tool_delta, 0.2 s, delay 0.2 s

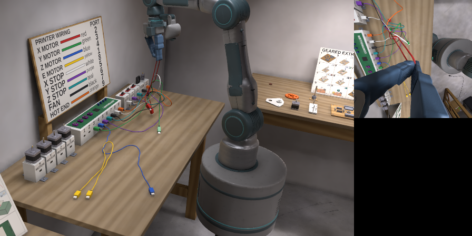R -47 490 1611, 12 99 -10, 74 -16 -65, 0. Base. Camera 1701, 3 43 90, 100 -7 0

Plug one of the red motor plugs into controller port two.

R485520467500500500501 B500500500
